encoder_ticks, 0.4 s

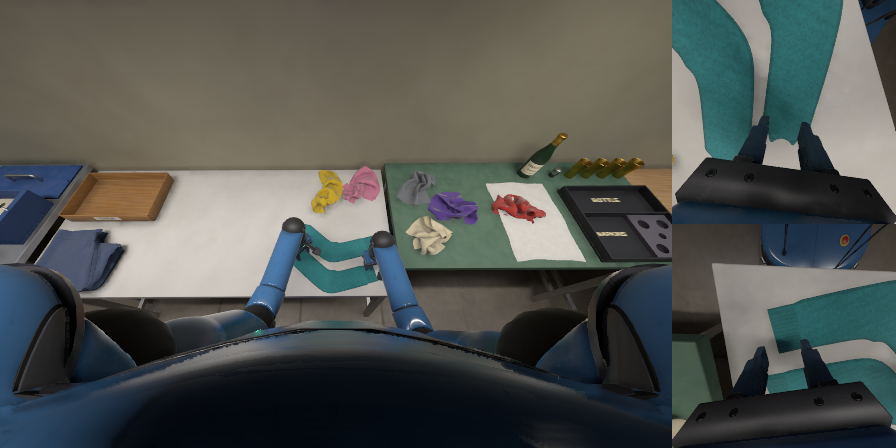R joints -11 -2 89 0 -87 -2, 411 -151 63, 0 0 -100, -23 97 0, 46. L joints -11 6 79 0 -86 58, 462 144 63, 0 0 -100, -74 67 1, 41. Torso joints 841. Base. Head 0 60. Camera 97 0 950, 50 0 -87, 0 -100 0
1923,2022,3061,2050,1059,2021,46,1926,2119,2949,2046,1074,2712,41,841,0,0,2048,2049,2731

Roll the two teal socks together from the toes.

1892,2034,2975,2048,1136,2039,46,1917,2148,2837,2046,1157,2726,41,841,0,0,2048,2048,2731
